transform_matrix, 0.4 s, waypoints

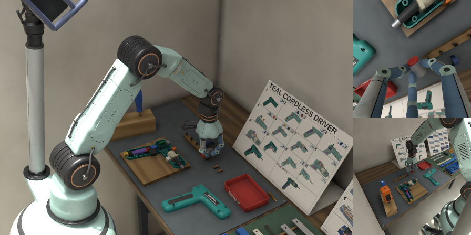R 472 23 67, 1 -5 -100, 90 43 -1, 22, tips 0 -13 146, 28 14 149, -10 8 147. Base. Camera -339 -1124 1263, 41 69 -59, 86 -51 0
matrix: -0.426 0.905 0.008 0.472 0.904 0.425 -0.051 0.023 -0.050 -0.015 -0.999 0.067; gripper: 0.022; thumb: 0.000 -0.013 0.146; index: 0.028 0.014 0.149; middle: -0.010 0.008 0.147
base: 0.000 0.000 0.000

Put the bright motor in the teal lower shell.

matrix: 0.159 0.987 0.001 0.428 0.984 -0.159 -0.084 0.082 -0.083 0.014 -0.996 0.067; gripper: 0.007; thumb: 0.000 -0.006 0.143; index: 0.012 0.003 0.142; middle: -0.003 0.009 0.144
